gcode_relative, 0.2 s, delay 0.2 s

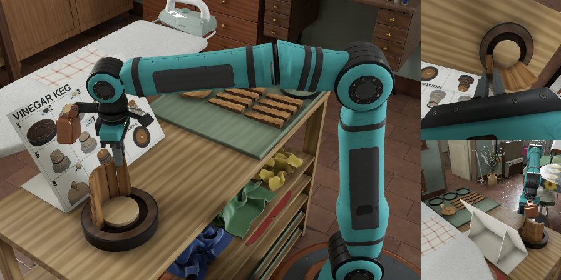R 590 363 172, 0 0 -100, -56 83 0, 10. Camera -172 965 938, 49 -63 -60, -79 -62 0

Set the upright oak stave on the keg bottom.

G91 G1 X0.0 Y-0.1 Z-4.5 A0.0 B0.0 C0.0 S0.1
